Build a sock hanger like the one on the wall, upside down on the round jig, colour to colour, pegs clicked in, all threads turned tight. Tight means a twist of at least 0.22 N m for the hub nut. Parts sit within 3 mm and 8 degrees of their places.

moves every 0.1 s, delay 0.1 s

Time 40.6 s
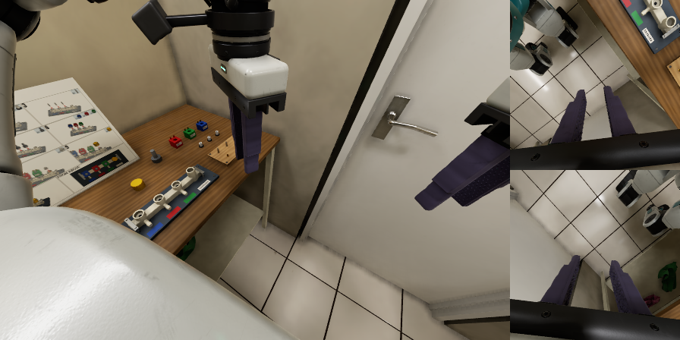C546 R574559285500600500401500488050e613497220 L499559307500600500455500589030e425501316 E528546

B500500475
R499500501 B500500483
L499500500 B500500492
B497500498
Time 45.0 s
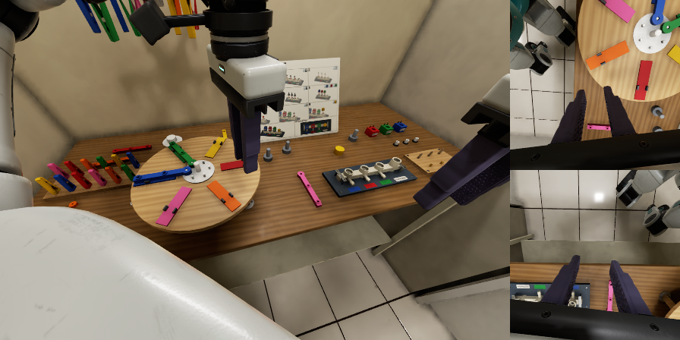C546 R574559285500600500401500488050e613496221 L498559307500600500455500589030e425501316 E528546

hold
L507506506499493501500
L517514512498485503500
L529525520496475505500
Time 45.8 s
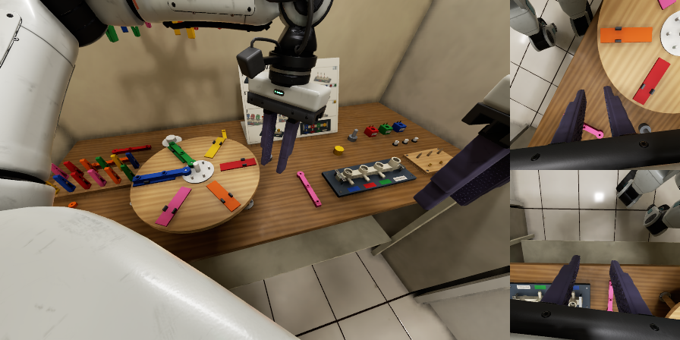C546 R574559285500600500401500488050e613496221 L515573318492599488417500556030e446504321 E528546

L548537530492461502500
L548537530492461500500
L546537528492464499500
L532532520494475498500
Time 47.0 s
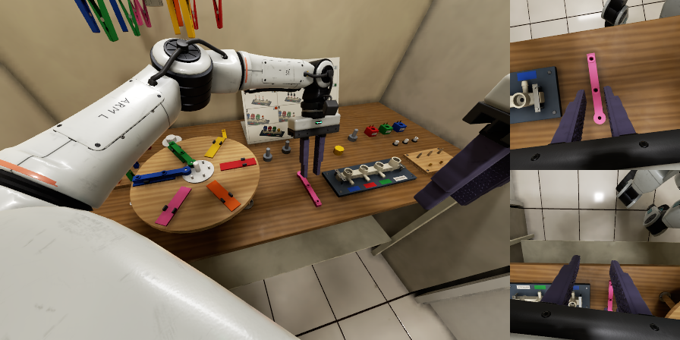C546 R574559285500600500401500488050e613496221 L545601337509594467403500476030e474527324 E528546

L500522500
L500521500
L500516500
L500509500
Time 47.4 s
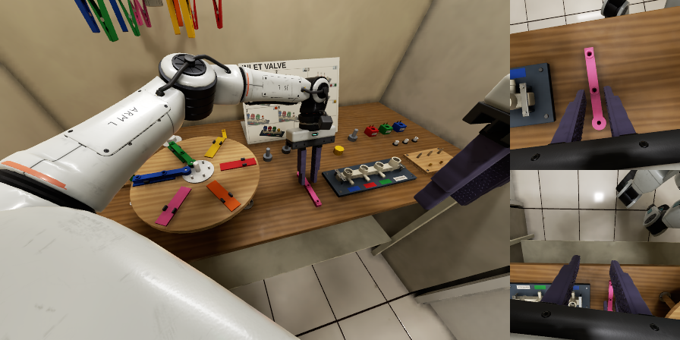C546 R574559285500600500401500488050e613496221 L545610337508594467403500476030e475532324 E528546

hold
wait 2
L500500500500500500470
hold
hold
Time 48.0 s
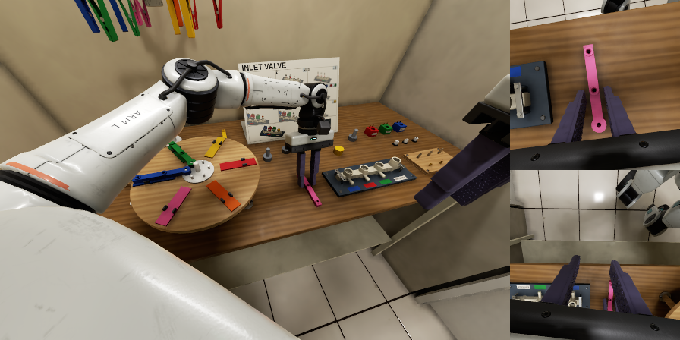C546 R574559285500600500401500488050e613496221 L545613337509594467403500476030e475533324 E528546

hold
hold
hold
L500493500
L500481500e500487499
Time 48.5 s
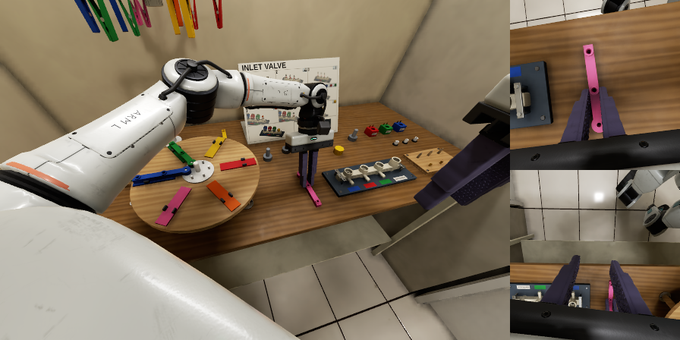C546 R574559285500600500401500488050e613496221 L545613337509594467403500476016e475533324 E528546

L495465497
L488450492500502500500
L476447484500505500500
L461456474500508501500
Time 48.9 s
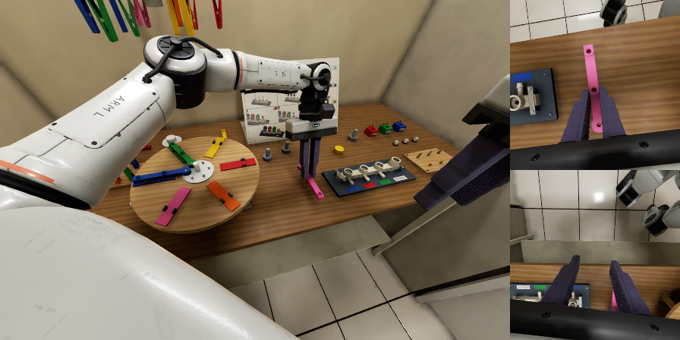C546 R574559285500600500401500488050e613496221 L543598335508594467403501477016e470524324 E528546

L450466467499509501500e447472500
L445473465499510500500e445477497
L442477467499511501500e445484494
L439478471498512501500e446490491
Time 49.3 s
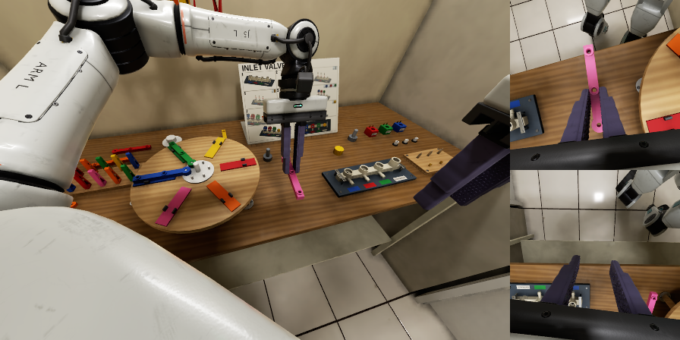C546 R574559285500600500401500488050e613497221 L523582322505594467401501489016e448511324 E528546

L437477477498512501500
L435477483499511501500
L434478489499511501500
L433479495499511502500e452509481
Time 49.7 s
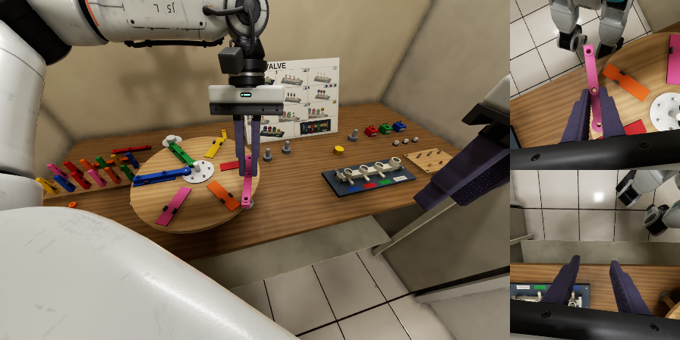C546 R574559285500600500401500488050e613497221 L495572312499594467400501506016e422509319 E528546

L434487499499511502500e454514479
L435500500499511501500e456523479
L448515501500509501500
L469527501500505502500
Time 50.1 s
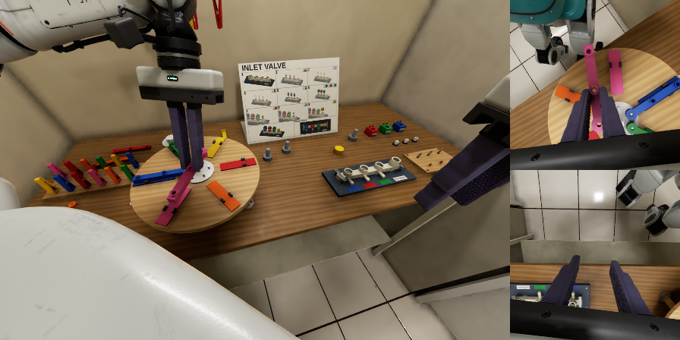C546 R574559285500600500401500488050e613497221 L467566310494594467403501522016e401516310 E528546

L486531500499503502500
L496528500
L499520501
L500509501
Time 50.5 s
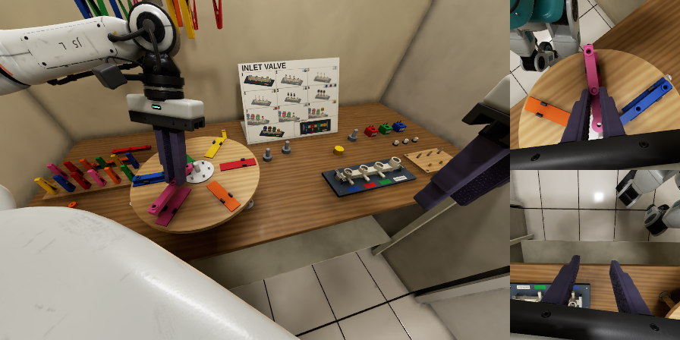C546 R574559285500600500401500488050e613497221 L458579310490594467404500528016e395524307 E528546

hold
hold
L500506500
L500512501
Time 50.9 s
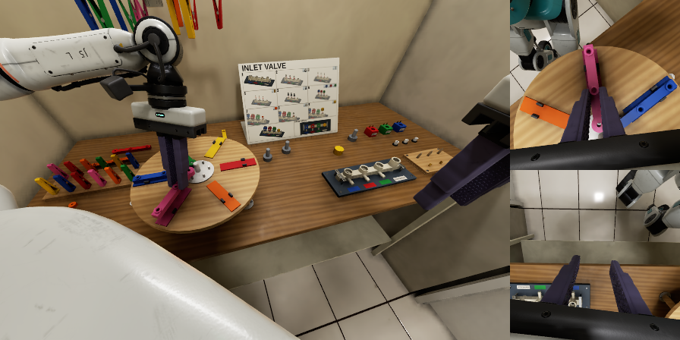C546 R574559285500600500401500488050e613497221 L458581310491594467404500528016e394525307 E528546

L500513501
L500510500
L500506500
hold
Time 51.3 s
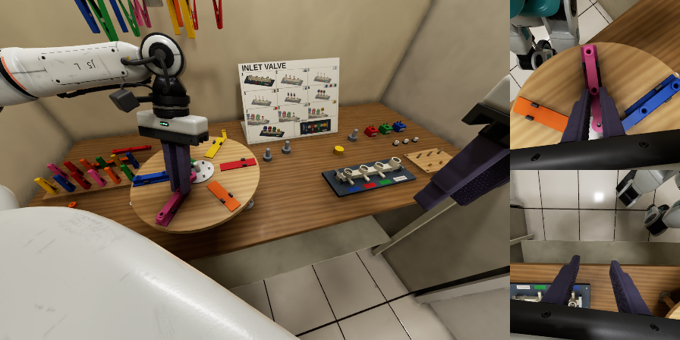C546 R574559285500600500401500488050e613496221 L458586310491594467404500528016e394526307 E528546

hold
L500501500500500500515
hold
hold
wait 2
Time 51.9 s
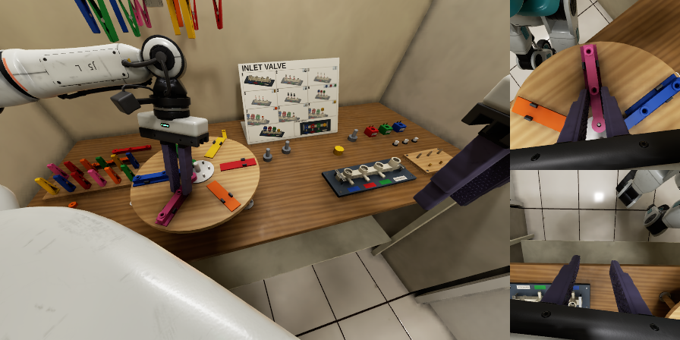C546 R574559285500600500401500488050e613497221 L458586311491594467404500528031e394526307 E528546

hold
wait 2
L501492502
L501485505501499499500e500492498
L498484508502497499500e498494496
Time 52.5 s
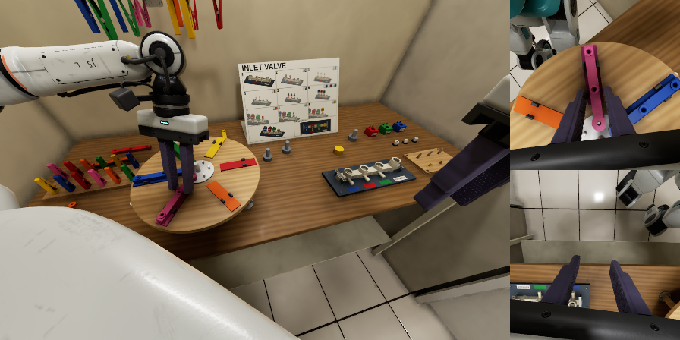C546 R574559285500600500401500488050e613496221 L458584311491594467404500527031e394526307 E528546

L492486511504493499500
L481491516508486499500
L469496521513478498500
L456498527518470499500
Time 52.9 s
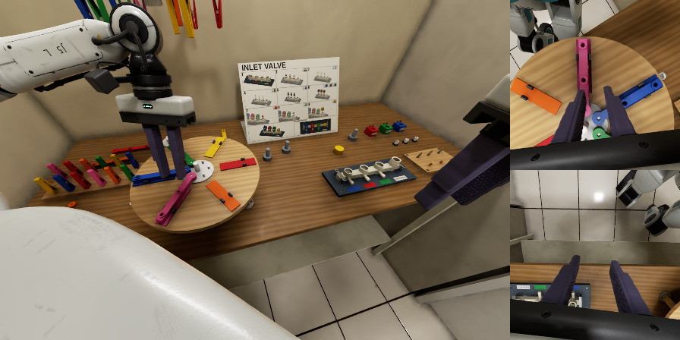C546 R574558285500600500401500488050e612496221 L452579317498597475401500511031e390527303 E528546

L447498532520466502500
L444498535517465504500
L443500535513466505500
L443502536509467506500
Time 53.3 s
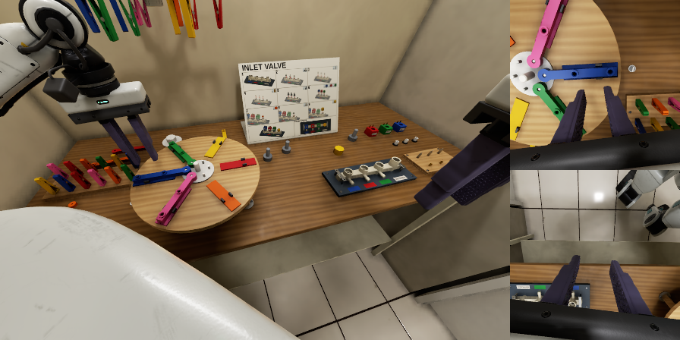C546 R574558285500600500401500488050e613496221 L429578331501600502408502461031e378543288 E528546

L444503536506468506500
L444504536504468505500
L444506536503467505500
L445508535502466505500
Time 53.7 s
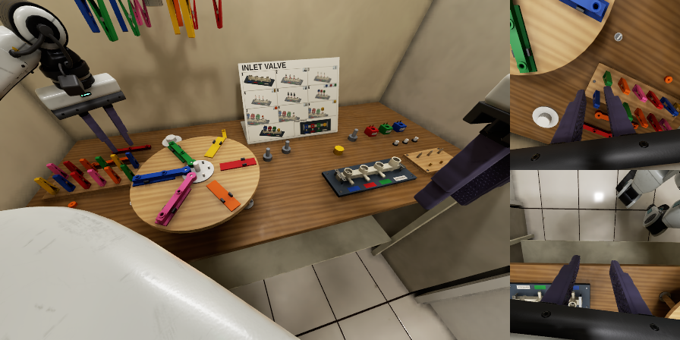C546 R574559285500600500401500488050e613496221 L405580347492599508438501422031e376546283 E528546

L447511533501464505500
L454518529501464504500
L462524524501465503500
L470528519501467502500
